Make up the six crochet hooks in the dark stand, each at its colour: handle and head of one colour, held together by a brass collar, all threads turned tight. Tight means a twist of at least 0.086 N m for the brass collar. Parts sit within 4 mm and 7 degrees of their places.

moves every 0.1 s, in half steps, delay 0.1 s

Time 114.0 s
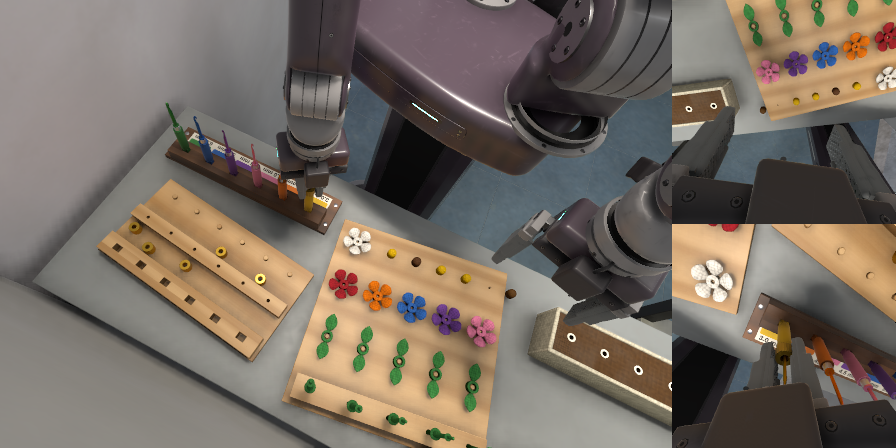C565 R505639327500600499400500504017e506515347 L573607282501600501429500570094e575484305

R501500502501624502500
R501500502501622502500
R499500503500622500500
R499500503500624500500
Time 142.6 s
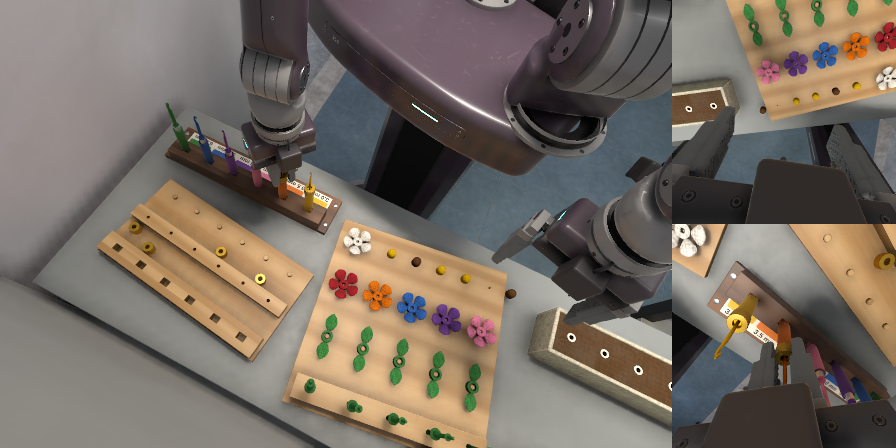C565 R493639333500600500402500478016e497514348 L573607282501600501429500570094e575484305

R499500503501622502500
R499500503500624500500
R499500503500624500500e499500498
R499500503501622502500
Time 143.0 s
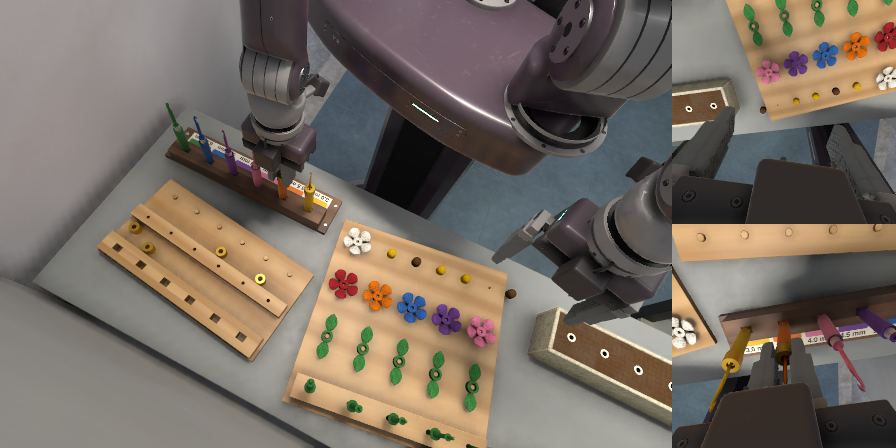C565 R493639333500600500422501562016e497514348 L573607282501600501429500570094e575484305

R499500503501622502500
R499500503501624502500e500500500
R499500503501624502500
R499500503501622502500
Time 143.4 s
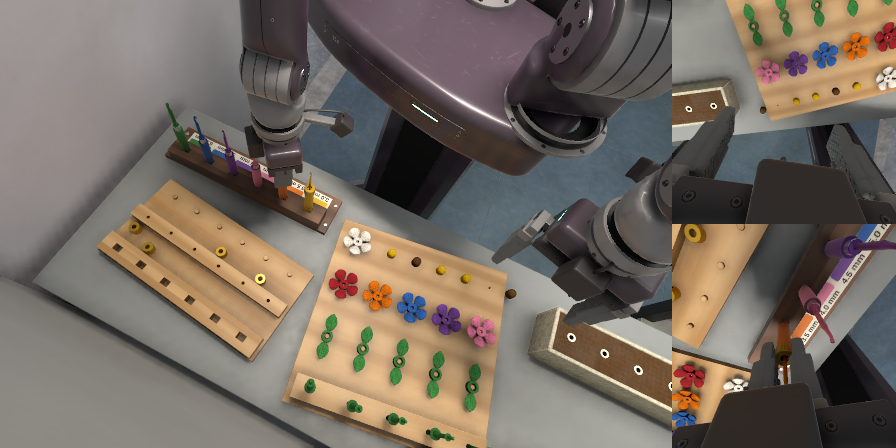C565 R493639333500600500498500600016e497514348 L573607282501600501429500570094e575484305

R501500502500622500500
R501500502500622500500
R499500503501624502500e499500498 Le499500498
R499500503501624502500
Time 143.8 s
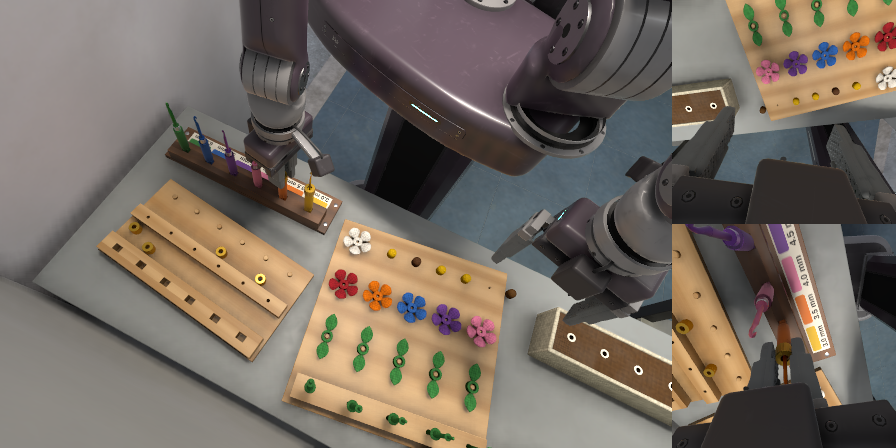C565 R493639333500600500576500564016e497514347 L573607282501600501429500570094e575484305

R499500503501618502500
R501500502500592500500
R499500503500562500510
R499500503500532500508
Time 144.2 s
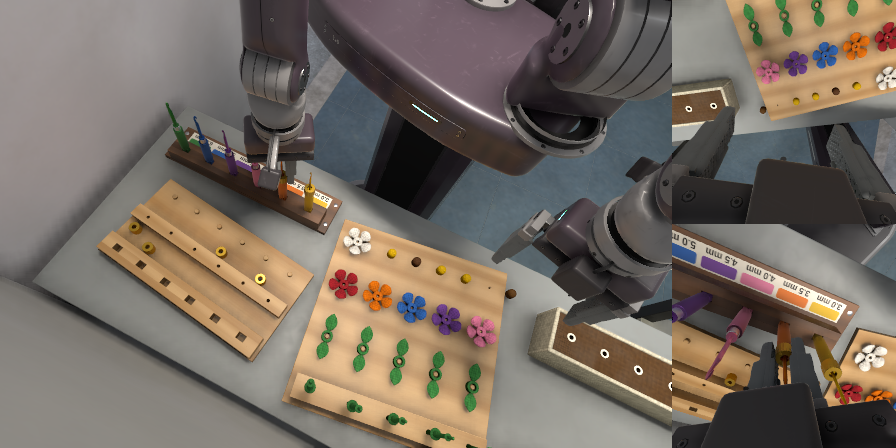C565 R493639333500600500600500500026e496514347 L573607282501600501429500570094e575484305

R500500500500504500500
R500500500500456500500
R501498502500410500500
R501498502500388500500
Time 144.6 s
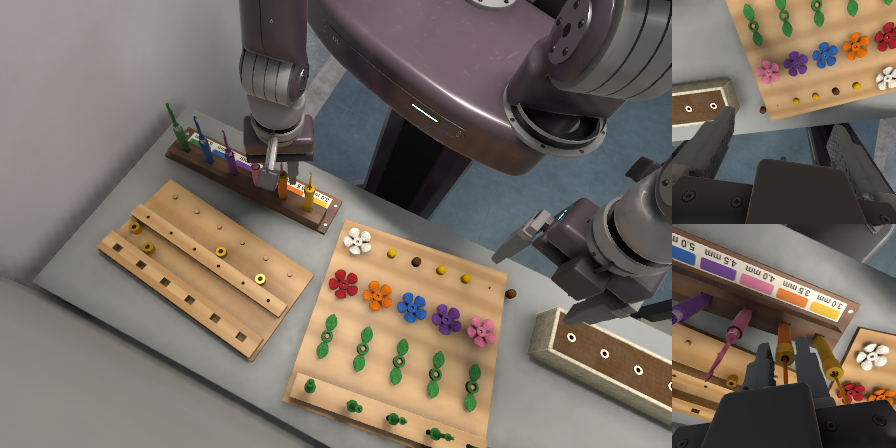C565 R493639333500600500596500529024e497514347 L573607282501600501429500570094e575484305

R501498502499384498500
R499500503499386498500
R499500503499386498500e500502504 Le499500498
R499500503499384498500
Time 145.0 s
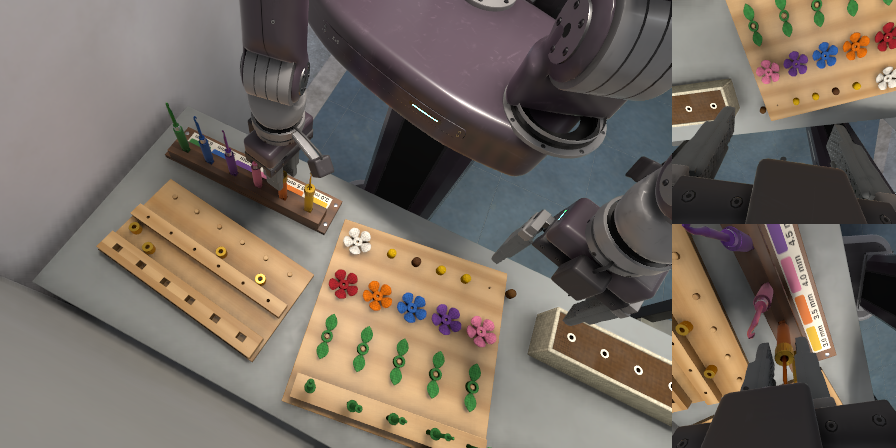C565 R493639333500600500543500590024e496514347 L573607282501600501429500570094e575484305

R501498502499384498500
R501498502500384500500
R501498502500384500500
R499500503499384498500
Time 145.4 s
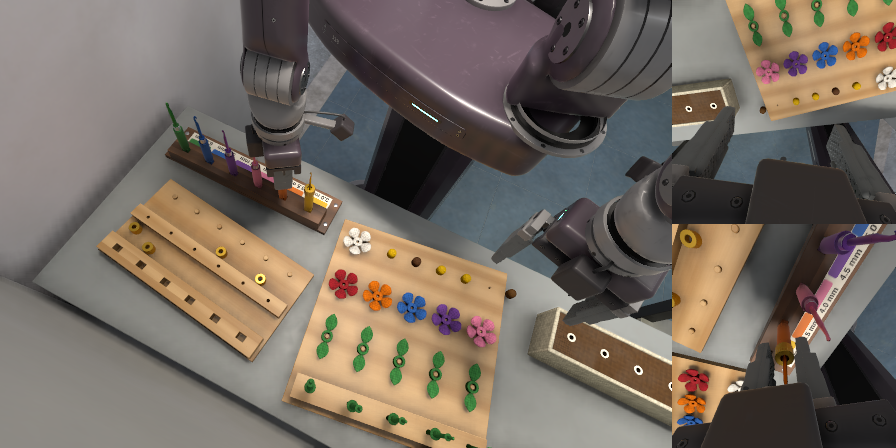C565 R493639333500600500462500592024e497514347 L573607282501600501429500570094e575484305

R498500501499386498500
R498500501500386500500e502502506 Le499500498
R501498502500384500500
R501498502499384498500
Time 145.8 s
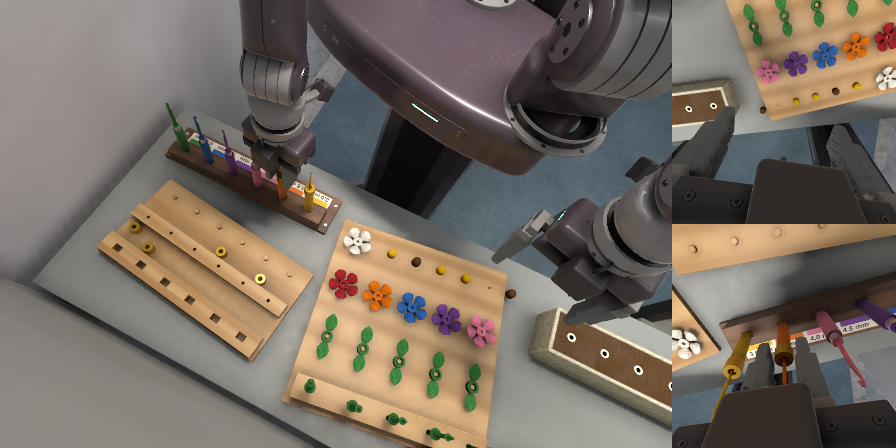C565 R493639333500600500406500534024e497514348 L573607282501600501429500570094e575484305

R501500502499384498500
R499500503500384500500e502502506 Le499500498
R499498503500390500500
R501498502500412500500
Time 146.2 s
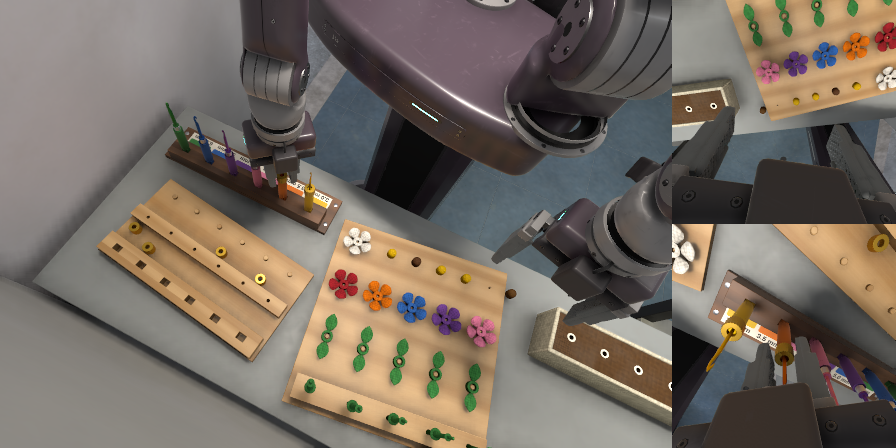C565 R493639333500600500411500454024e497514348 L573607282501600501429500570094e575484305

R500498500499440498476
R499500503500468500500e501502506 Le499500498
R499500503
hold
